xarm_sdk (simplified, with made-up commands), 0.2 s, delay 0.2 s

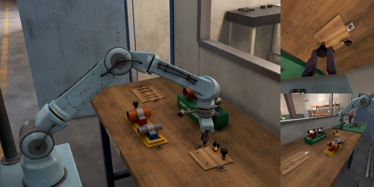R 663 -153 122, 0 -1 -100, 42 91 -1, 24. Base. Camera 99 -1048 774, 30 86 -41, 93 -35 -6
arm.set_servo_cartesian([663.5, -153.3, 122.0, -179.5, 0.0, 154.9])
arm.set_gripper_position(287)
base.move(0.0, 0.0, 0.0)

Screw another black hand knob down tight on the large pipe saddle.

arm.set_servo_cartesian([640.6, -90.6, 136.2, -179.7, -0.4, 188.1])
arm.set_gripper_position(173)
